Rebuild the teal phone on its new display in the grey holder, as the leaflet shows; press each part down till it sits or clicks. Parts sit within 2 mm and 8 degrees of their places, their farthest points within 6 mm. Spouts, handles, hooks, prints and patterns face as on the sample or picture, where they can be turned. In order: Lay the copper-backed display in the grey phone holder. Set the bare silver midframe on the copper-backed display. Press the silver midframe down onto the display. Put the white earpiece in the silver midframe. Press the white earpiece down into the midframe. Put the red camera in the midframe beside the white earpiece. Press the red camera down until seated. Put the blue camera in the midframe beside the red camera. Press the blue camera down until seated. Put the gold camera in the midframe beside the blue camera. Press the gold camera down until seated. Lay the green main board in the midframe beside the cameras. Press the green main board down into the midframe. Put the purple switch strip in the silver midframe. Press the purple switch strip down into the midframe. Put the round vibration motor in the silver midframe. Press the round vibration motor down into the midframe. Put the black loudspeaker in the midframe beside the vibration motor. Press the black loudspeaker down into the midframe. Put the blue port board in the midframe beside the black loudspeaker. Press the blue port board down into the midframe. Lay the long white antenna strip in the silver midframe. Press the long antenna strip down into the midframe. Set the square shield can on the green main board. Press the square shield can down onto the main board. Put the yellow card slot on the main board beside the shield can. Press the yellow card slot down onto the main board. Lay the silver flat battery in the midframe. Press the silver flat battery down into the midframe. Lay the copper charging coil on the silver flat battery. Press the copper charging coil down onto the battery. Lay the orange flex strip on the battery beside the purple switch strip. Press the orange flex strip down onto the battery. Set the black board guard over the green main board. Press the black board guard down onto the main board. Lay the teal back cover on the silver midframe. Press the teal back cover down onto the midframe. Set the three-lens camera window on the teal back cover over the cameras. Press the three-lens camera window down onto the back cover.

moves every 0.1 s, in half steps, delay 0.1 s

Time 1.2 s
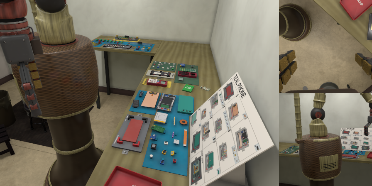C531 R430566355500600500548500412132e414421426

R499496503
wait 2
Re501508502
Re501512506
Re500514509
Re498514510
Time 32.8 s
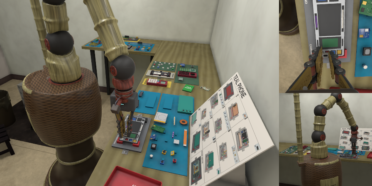C531 R486627393501600500597499477014e441475439

hold
hold
hold
hold
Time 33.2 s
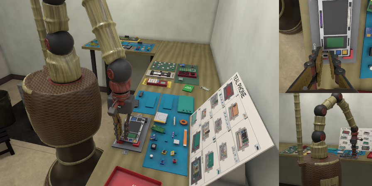C531 R484629392500600500597500477014e441476438

R496498502
hold
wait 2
R496502502
R496506502497502499500
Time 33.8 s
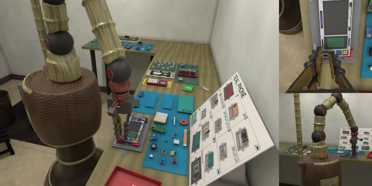C531 R484629393500600500597500477014e441476438

R496508502
R498506501
hold
hold
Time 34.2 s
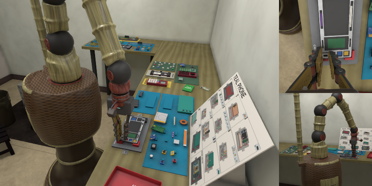C531 R483631393500600499597499476014e441476438

hold
R498498501500500500510
R496498502500500500505
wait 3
R498496501
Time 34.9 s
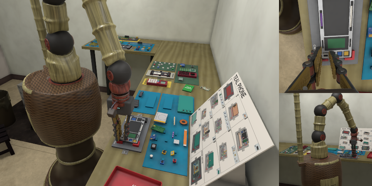C531 R483631393500600499597499476019e441476438

R498488501
R500482500
R498484501
hold
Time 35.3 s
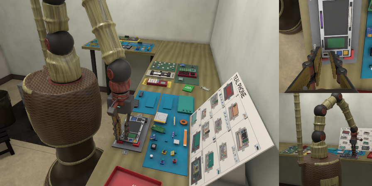C531 R484629393500600499597499476019e441476438

hold
R497496499
hold
R497496499501500502481
R496496500502500504500
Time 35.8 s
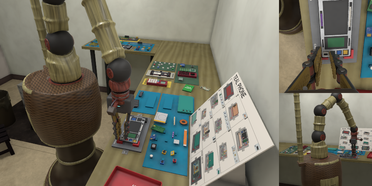C531 R483629393500600499597499476019e440475439

R494498501503500505500
R493498503503498507500
R493500503503498507500
R495500503503500507500
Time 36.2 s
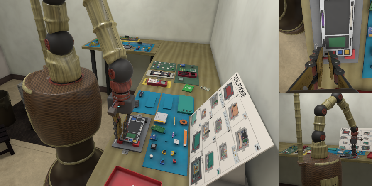C531 R483629393497600500597503476011e441476438

R496502500
R497504499
R496512502
R494526505
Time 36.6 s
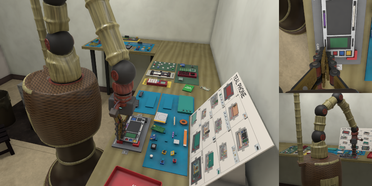C531 R482630393493600502597507477000e443477437

R491534509
R489542510
R489542510
R489538510
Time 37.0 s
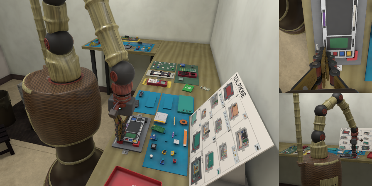C531 R482631393495600501597505476000e444478436

R493526508
R495506504
R496498502
R496496502
